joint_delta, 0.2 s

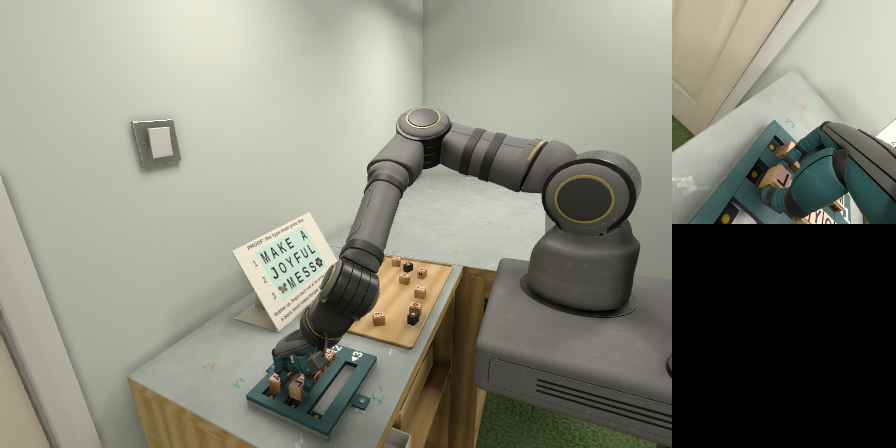R joints 13 70 62 115 60 -65 -65, 427 253 36, -3 2 -100, 100 -2 -3, 11, tips 12 23 104, 13 54 105, 6 37 53. Torso joints 574. Base. Camera 126 595 452, 49 -81 -31, -87 -49 -7

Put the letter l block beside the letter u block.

R497498492510478493521489t500504499i501494499m500500500 B500500500
